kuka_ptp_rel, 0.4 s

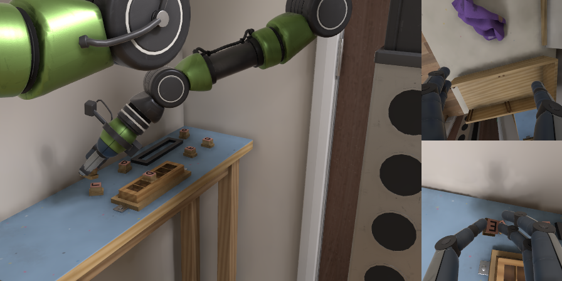R joints -52 4 71 6 -26 106, 463 154 84, 72 0 -69, 20 -96 20, 18, tips 0 -16 145, 12 24 146, -12 15 148. L joints 77 25 73 42 -99 90, 281 727 218, 4 2 -100, 94 -33 3, 126, tips 0 75 145, 12 -74 147, -12 -74 147. Torso joints 809. Base. Camera -194 788 484, 47 -80 -37, -86 -51 0

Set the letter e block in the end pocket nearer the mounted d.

R: PTP_REL {A1 -0.88, A2 -5.20, A3 7.03, A4 2.45, A5 -11.50, A6 2.23}
R: GRIP(3.1)
L: PTP_REL {A1 -0.09, A2 0.28, A3 -0.62, A4 -0.07, A5 0.24, A6 -0.12}
